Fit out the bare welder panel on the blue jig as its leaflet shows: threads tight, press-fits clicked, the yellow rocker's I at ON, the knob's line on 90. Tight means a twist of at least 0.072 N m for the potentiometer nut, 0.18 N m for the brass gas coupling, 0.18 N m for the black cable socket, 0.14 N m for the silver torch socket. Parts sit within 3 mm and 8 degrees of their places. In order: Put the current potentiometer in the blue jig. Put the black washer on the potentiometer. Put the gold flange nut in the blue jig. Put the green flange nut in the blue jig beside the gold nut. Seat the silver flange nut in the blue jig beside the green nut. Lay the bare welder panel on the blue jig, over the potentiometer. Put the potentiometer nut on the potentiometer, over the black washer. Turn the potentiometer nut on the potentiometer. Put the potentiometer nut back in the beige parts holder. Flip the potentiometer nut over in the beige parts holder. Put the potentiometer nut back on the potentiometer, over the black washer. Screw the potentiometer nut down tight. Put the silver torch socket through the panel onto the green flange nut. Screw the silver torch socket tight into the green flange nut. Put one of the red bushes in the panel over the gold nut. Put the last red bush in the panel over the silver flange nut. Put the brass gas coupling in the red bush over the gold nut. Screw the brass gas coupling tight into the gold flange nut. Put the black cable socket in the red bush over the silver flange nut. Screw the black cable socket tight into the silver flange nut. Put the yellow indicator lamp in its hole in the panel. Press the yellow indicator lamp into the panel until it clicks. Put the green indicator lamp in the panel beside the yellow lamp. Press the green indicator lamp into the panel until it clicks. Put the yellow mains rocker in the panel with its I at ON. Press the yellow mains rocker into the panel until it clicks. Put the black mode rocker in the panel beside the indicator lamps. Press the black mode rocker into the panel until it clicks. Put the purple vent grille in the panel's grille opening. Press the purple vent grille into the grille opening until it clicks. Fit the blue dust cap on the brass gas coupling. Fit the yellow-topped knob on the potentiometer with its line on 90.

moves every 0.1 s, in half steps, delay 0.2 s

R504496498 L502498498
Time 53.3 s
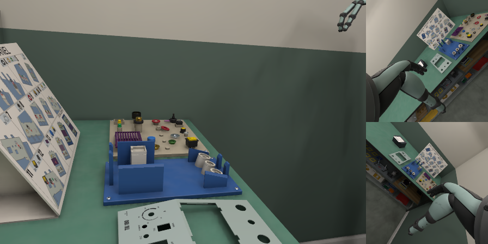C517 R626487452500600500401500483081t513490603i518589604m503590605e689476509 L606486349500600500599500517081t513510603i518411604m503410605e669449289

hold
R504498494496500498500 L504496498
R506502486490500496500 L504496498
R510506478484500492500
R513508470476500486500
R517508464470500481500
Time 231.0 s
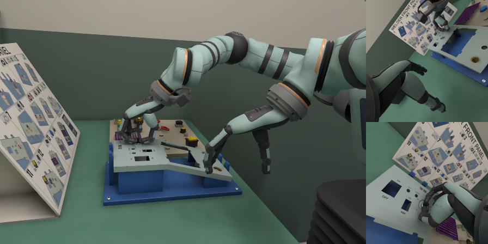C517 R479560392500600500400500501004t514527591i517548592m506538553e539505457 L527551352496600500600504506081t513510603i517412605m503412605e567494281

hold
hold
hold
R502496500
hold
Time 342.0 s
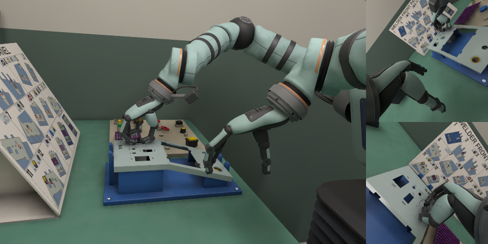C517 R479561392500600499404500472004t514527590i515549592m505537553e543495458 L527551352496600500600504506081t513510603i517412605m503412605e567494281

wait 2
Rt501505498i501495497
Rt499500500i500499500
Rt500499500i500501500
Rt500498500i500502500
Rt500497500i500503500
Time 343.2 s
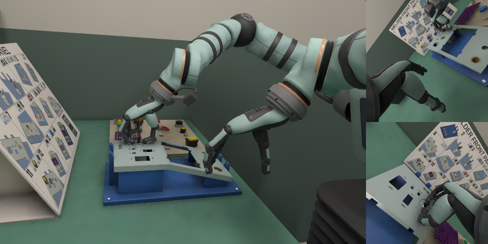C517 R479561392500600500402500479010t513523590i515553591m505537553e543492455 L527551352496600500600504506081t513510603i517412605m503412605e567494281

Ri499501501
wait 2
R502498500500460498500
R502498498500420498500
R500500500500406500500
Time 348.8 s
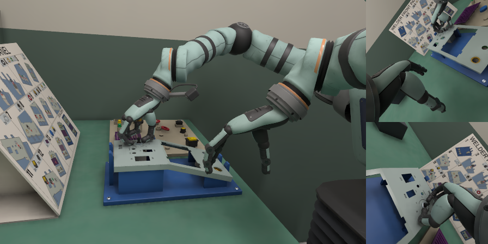C517 R479561391500600500419500442010t513524590i514555591m505537554e543498462 L527551352496600500600504506081t513510603i517412605m503412605e567494281

Rm500499504
Ri500500499
Rm500500502
Rt501502501i501497500m500500505
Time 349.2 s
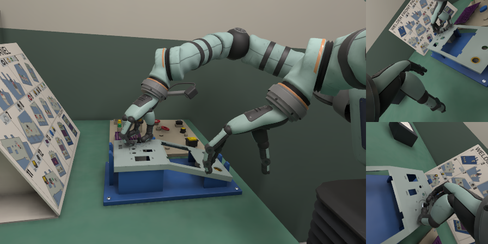C517 R479561391500600499429499430009t514524590i515555592m505537556e543502464 L527551352496600500600504506081t513510603i517412605m503412605e567494281

Rt501504500i501495500
Rt501504500
Rt500499500i500495500
Ri500495500
Ri500499500
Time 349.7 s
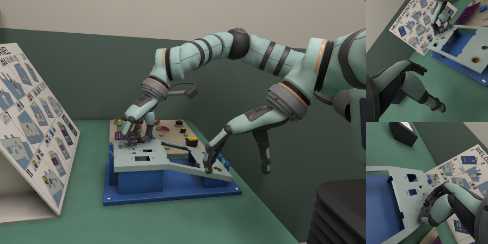C517 R479561391500600499428499430005t515526591i515551592m505536562e543502464 L527551352496600500600504506081t513510603i517412605m503412605e567494281

Rt500503499i500497498m500500499
Rm500500498
Rt501505498i501497498
Rm500500498
Ri501496498m500500498
Rt500505498i500495498m500500498
Rt500506498m500500498
Ri501494497m500500498
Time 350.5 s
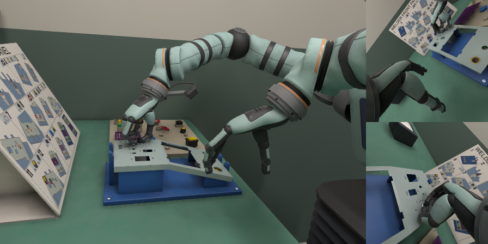C517 R479561391500600499428499430004t515526590i516548591m505536559e543502464 L527551352496600500600504506081t513510603i517412605m503412605e567494281

R502498500502502500500t501508497i502493497m500500498
R502498500502518500500e499484484
R502498502500536500500t501509496i502492496m500500498
R504498501500544500500
R504500499500546500500t501510496i500490495m500501498
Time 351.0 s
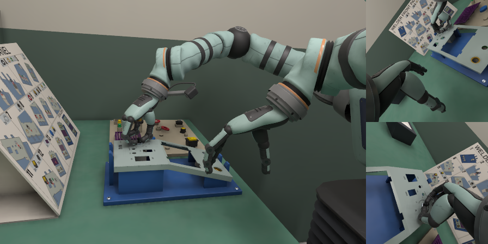C517 R479560391500600500424500434004t515526591i517548592m505536557e543500462 L527551352496600500600504506081t513510603i517412605m503412605e567494281

R504500499500546500500
R502500502500546500500t503511495i500489494m500501498
R502500502500546500500e499474455
R503500504500544502500
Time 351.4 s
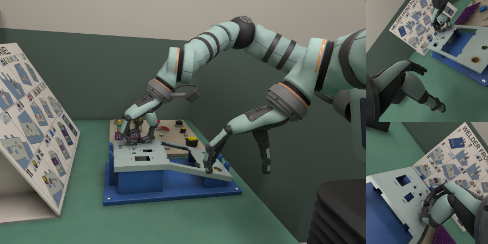C517 R479560391500600500407500463004t513526591i516548592m505537555e544493458 L527551352496600500600504506081t513510603i517412605m503412605e567494281

R502500502500528502500
hold
hold
Rt504509496i500491495
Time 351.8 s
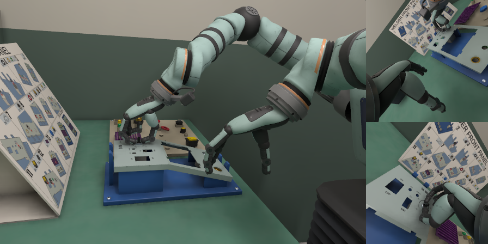C517 R479560392499600500400499491004t512526591i517548592m505538553e544488451 L527551352496600500600504506081t513510603i517412605m503412605e567494281

Rt501503499i499497499
Rt500499500i500501500
Rt500498500
Rt500498500i501503500
Rt500497500i500503500
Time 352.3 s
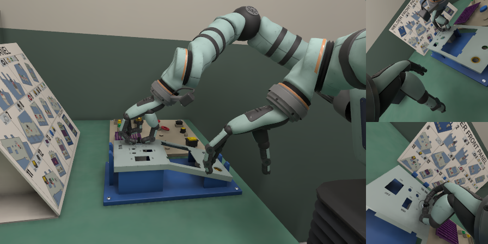C517 R479560392499600500400499492005t512526591i517548592m505538553e544488450 L527551352496600500600504506081t513510603i517412605m503412605e567494281

R504496499t500496500i500504500
Rt500497500i500504500
Rt501500500i499504500m500499502
Rt502502500i498503500m500500505
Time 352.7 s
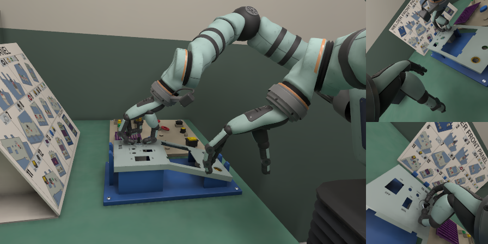C517 R479561392499600500400499492010t512522590i518552592m505538553e544488450 L527551352496600500600504506081t513510603i517412605m503412605e567494281

Ri498501500m500499506
Rm500499506
Rt501501500i499500500m500500504
Rm500500503
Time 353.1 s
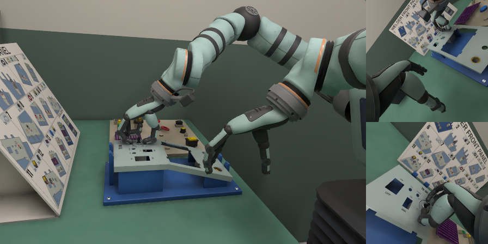C517 R479561392499600500400499492010t513523590i516555592m506537558e544488450 L527551352496600500600504506081t513510603i517412605m503412605e567494281

hold
R502498502500494500500
R502498500502460498500
R502498500502424498500
R500498502500408500500i499500500
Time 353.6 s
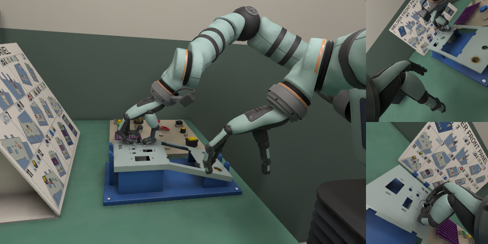C517 R479561392499600500400499491009t514524591i515555592m505536562e544488451 L527551352496600500600504506081t513510603i517412605m503412605e567494281

R500498502498404500500
R500498500498404500500
R502498498498404500500
R504498497498404500500
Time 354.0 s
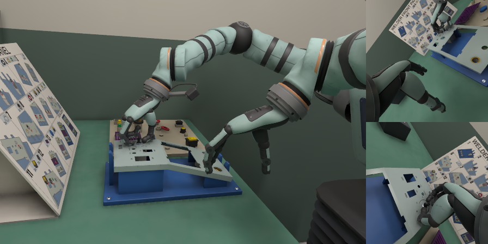C517 R479561391500600501426501433009t514524591i514555592m506536562e543500462 L527551352496600500600504506081t513510603i517412605m503412605e567494281

R504498497498410500500i500500499
R504498497498442500500
Re489524478
hold
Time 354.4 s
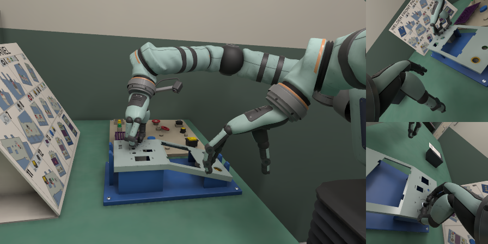C517 R479561391499600500488500401009t514524591i514555592m506536562e538515459 L527551352496600500600504506081t513510603i517412605m503412605e567494281

Ri500500501
Rt500502500i500498501
Rt500504500i500496501
Rt500504500i500495500
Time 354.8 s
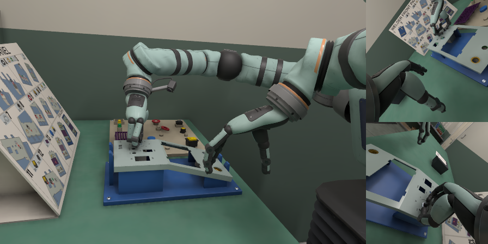C517 R479561391499600500497500400009t514524590i515555591m506536562e537517457 L527551352496600500600504506081t513510603i517412605m503412605e567494281

Rt500499500i500495500
Ri501495500
R504498499i500495500
Ri500499500
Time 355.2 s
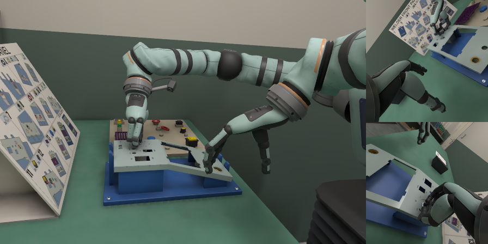C517 R479561391499600500496500400005t514526591i515550592m506536562e537517457 L527551352496600500600504506081t513510603i517412605m503412605e567494281

Rt501504499i501497498m500500499
Rm500500498
Rt501505498i501496498
Rm500500498
Rm500500498
Rt500505498i500495497m500500498
hold
R502498502500502500500t501506498i501494497m500500498
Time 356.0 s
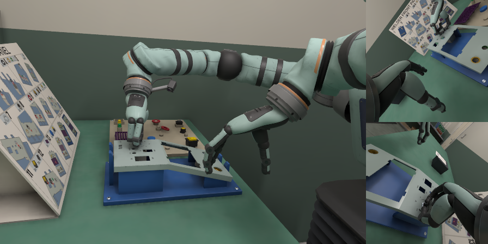C517 R479561391500600500496500400004t515526590i516548592m506536559e537517457 L527551352496600500600504506081t513510603i517412605m503412605e567494281

R502498502500518500500
R502498502500536500500t501507497i502492496m500500498
R502498502500544500500
R502498502500546500500t501509496i501491495m500500498
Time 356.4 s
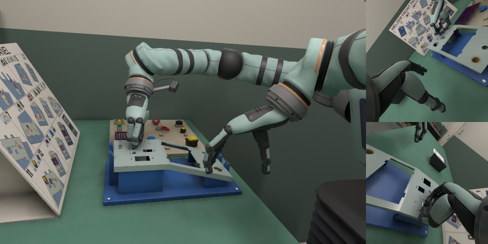C517 R479561391500600500487500401004t514526590i515548592m506537557e537517459 L527551352496600500600504506081t513510603i517412605m503412605e567494281

R502498502500546500500
R502498502500546500500t503510496i501489494m500500498
R500498502498546500500e509466502
R501498504498544500500
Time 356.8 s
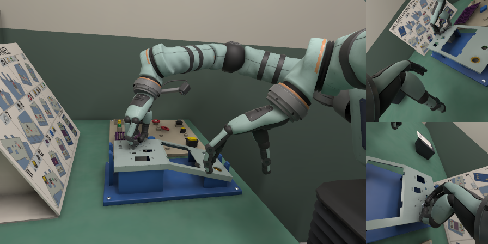C517 R479561391500600500454500411004t512526590i515549592m506537555e540512464 L527551352496600500600504506081t513510603i517412605m503412605e567494281

R502498502500528500500m500501499
R502498502
hold
hold
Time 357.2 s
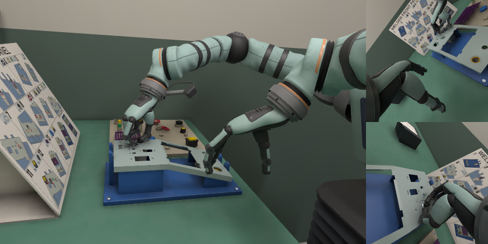C517 R479561391500600500433500426004t512526591i516549592m506537554e542505464 L527551352496600500600504506081t513510603i517412605m503412605e567494281

Rt503506498i501494497
Rt499500500i500499500
Rt500499500i500501500
Rt500498500i500502500
Rt500497500i500503500
Rt500496500i500504500
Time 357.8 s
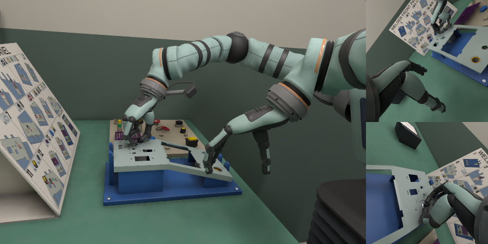C517 R479561391500600500433500426005t512526590i516549593m506537553e542505464 L527551352496600500600504506081t513510603i517412605m503412605e567494281

Rt500498500i499504500
Ri499504500
Rt500501500i499503500
hold
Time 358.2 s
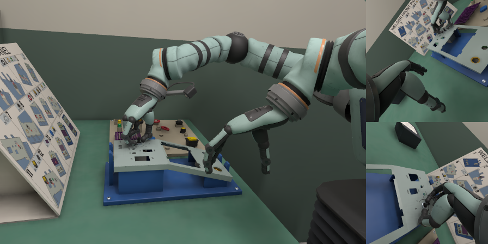C517 R479561392500600500433500426010t512522590i516552592m506537553e542505464 L527551352496600500600504506081t513510603i517412605m503412605e567494281

hold
hold
R502498500502454500500i500500501
R504498497502416500500
R502498498498438500500t501500500i500501500m500499504
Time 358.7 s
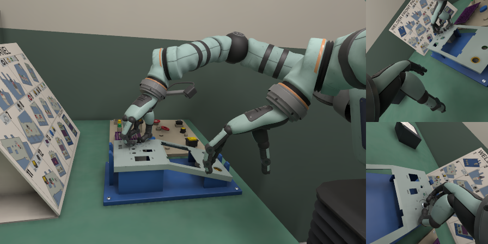C517 R479561391500600500433500426011t511523590i515555592m506537553e542505464 L527551352496600500600504506081t513510603i517412605m503412605e567494281

R502498500
hold
hold
Rt502503500i500497500m500500505
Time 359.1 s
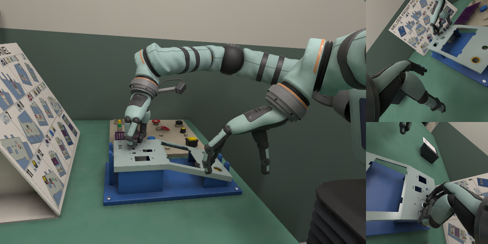C517 R479561391500600500468500405010t512523590i515555592m506537555e539513462 L527551352496600500600504506081t513510603i517412605m503412605e567494281

Rt502505500i500495500
Ri500495500
Rt501503500i500501500
Rt500499499i500499499
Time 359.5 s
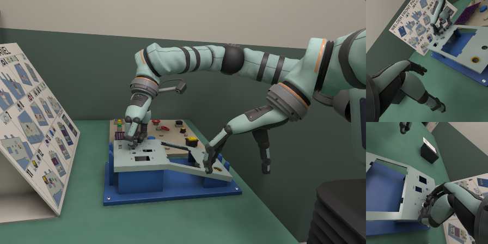C517 R479561391500600500468500405007t514525591i515554592m506536561e539513462 L527551352496600500600504506081t513510603i517412605m503412605e567494281

Rt501501498i501497498m500500499
Rm500500498
Rt501503499i501496499m500500497
Rt500504499i500496499
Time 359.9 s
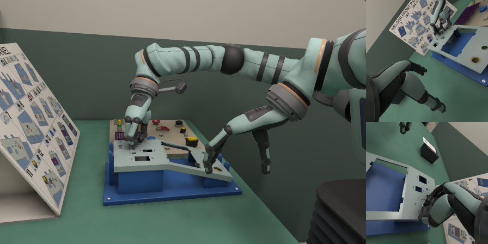C517 R479561391500600500468500405005t514526590i515550591m506536561e539513463 L527551352496600500600504506081t513510603i517412605m503412605e567494281

Rt500505499i500496499m500500497
Rt501506498i501495498
Rt501507497i501494498m500500498
Rt501508496i501493497m500500498
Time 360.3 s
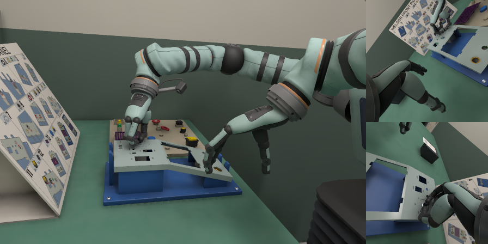C517 R479561391500600500468500405004t514526590i515549591m506537558e539513463 L527551352496600500600504506081t513510603i517412605m503412605e567494281

Rt501509496m500500498
Rt501510496i501492496
Rm500501498
R502498500500502500500t502511495i502491496
R502500500500518500500
R502500500500536500500
R502500502500544500500m500500499
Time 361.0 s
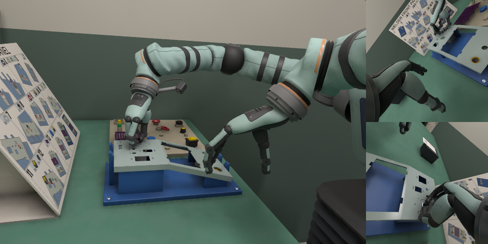C517 R479560391500600500468500405004t514526591i515549591m506537554e539513462 L527551352496600500600504506081t513510603i517412605m503412605e567494281

R504500501500546500500
R502500502500546500500e507464494
R502500502500546500500
R502500502500548502500
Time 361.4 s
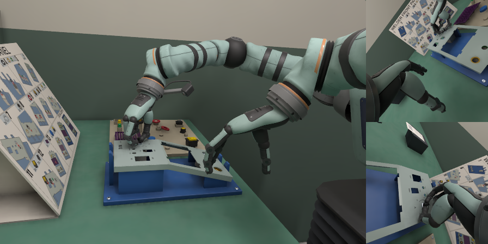C517 R479560391500600500444500417004t513527590i517549591m506538554e541508465 L527551352496600500600504506081t513510603i517412605m503412605e567494281

R502500502500544502500
R502500502500526500500
R500500502500510500500
hold
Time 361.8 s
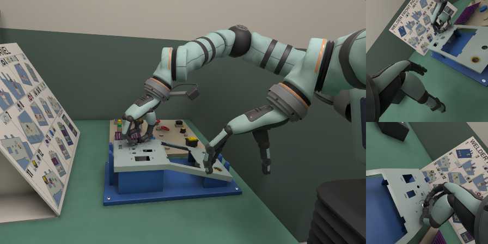C517 R479560391499600500417499444004t511527590i517549592m506537553e543499462 L527551352496600500600504506081t513510603i517412605m503412605e567494281

Rt507511495i500490494
R502498500500500500500
hold
hold
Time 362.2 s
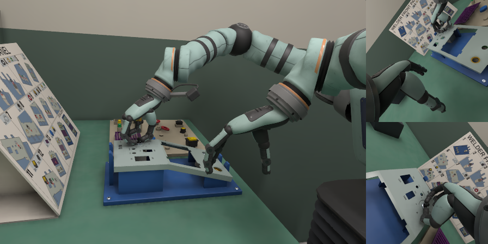C517 R479560391500600500415499447004t510526590i516549592m506537553e543499462 L527551352496600500600504506081t513510603i517412605m503412605e567494281

hold
R504498499t505510496i502492496
Rt502504498i500497498
Rt500499500i500501500
hold
Rt500497500i500502500
Rt500497500i500503500
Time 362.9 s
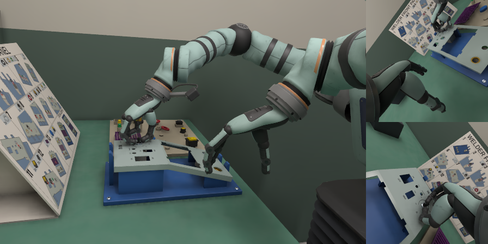C517 R479560392500600500415500447005t512526590i515550591m506537553e543499462 L527551352496600500600504506081t513510603i517412605m503412605e567494281

Rt499496500i499503500
Rt501499500i499504500m500499504
Rt502501500m500500505
Rm500500505
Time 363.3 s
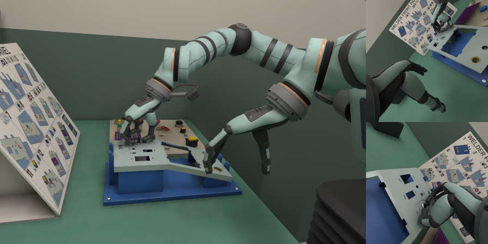C517 R479561391500600500415500447010t512522590i515553592m506537553e543499462 L527551352496600500600504506081t513510603i517412605m503412605e567494281

Rm499500505
Rm499500504
hold
hold
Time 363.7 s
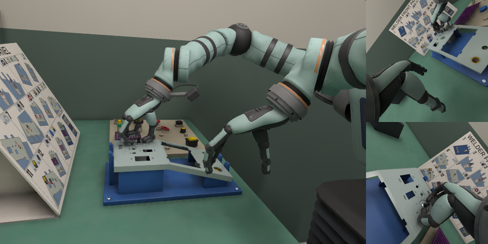C517 R479561392500600500415500447010t514524590i514555592m505537560e543499462 L527551352496600500600504506081t513510603i517412605m503412605e567494281

R502498500500474500500m500500501
R502498500502448500500
R502500500500440500500
R502498500500444500500
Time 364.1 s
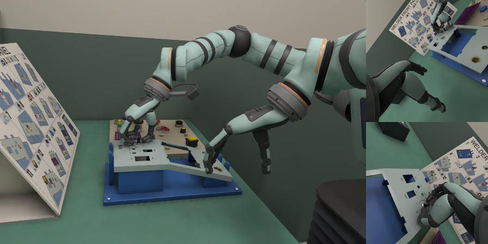C517 R479561391500600500423500436010t514524590i514555592m505537562e543500463 L527551352496600500600504506081t513510603i517412605m503412605e567494281

R502498500500464500500
hold
R504496499
hold
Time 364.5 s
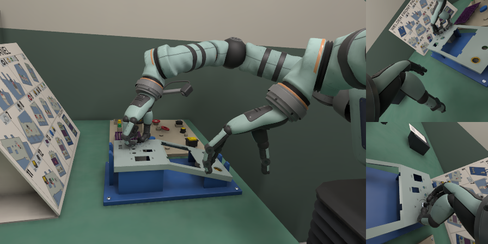C517 R479561391500600500448500415010t514524590i514555591m505537562e541509464 L527551352496600500600504506081t513510603i517412605m503412605e567494281

Rt500502500i500497500
Rt501505500i501495500
hold
Rt500503500i500495500
Rt500498500i500495500
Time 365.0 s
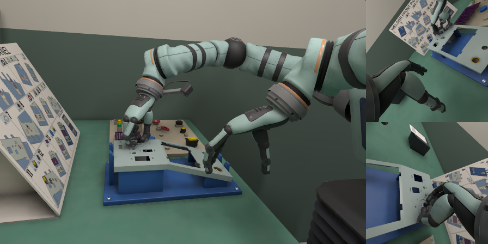C517 R479561391500600500448500415008t514524590i515554592m505537562e541509464 L527551352496600500600504506081t513510603i517412605m503412605e567494281

Ri500495500
Rt500500499i500498499
Rt501503498i501497498m500500499
Rm500500498
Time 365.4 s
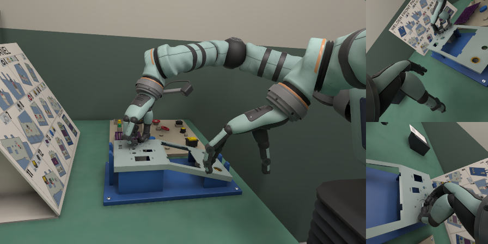C517 R479561391500600500448500415005t514525591i515549592m505537562e541509464 L527551352496600500600504506081t513510603i517412605m503412605e567494281

Rt501504499i501496498m500500497
Rt500505499
Ri501495498m500500497
Rt500506498i501494497
Rt501507498i501493497m500500498
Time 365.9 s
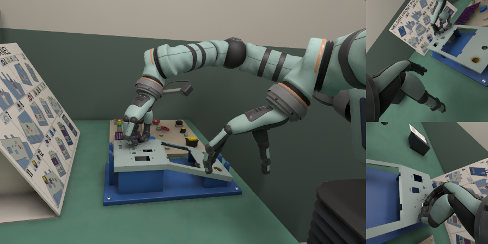C517 R479561391500600500448500415004t515526590i516548592m505537559e541509464 L527551352496600500600504506081t513510603i517412605m503412605e567494281

R502498500500502500500
R502498500500518500500t501508497i501492496m500500498
R502498502500536502500
R502498502500544502500t501510496i501491495m500500498
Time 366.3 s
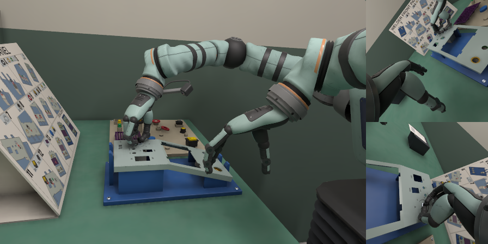C517 R479560391500600500446500416004t515526591i516548592m505537557e541509464 L527551352496600500600504506081t513510603i517412605m503412605e567494281

R502498502500546500500i502490494m500501498e505464485
R502500502500546500500t503511495i502489493
R502500502500546500500
R504500499500546500500
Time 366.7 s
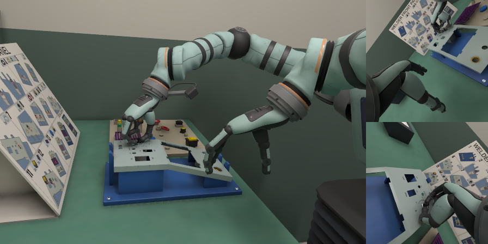C517 R479560392500600500421500438004t513526591i517549593m505537554e543502463 L527551352496600500600504506081t513510603i517412605m503412605e567494281

R504500499500542500500
R504500499500526500500
hold
R504498499500502500500t506512494m500500499
